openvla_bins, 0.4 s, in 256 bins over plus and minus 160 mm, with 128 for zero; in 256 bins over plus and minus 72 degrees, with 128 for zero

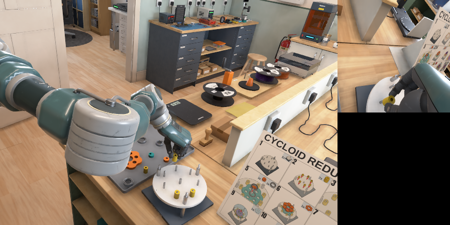R 21 137 805, -12 85 51, 99 12 3, 2, tips 15 35 124, 16 59 126, 7 45 62, -10 43 56, -22 42 51. Base. Camera 659, 12 -85 -51

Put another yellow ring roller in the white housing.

179 152 96 128 125 125 0 128 128 128 128 128 128 128 128 128 128 128 128 128 128 128 128 128 128
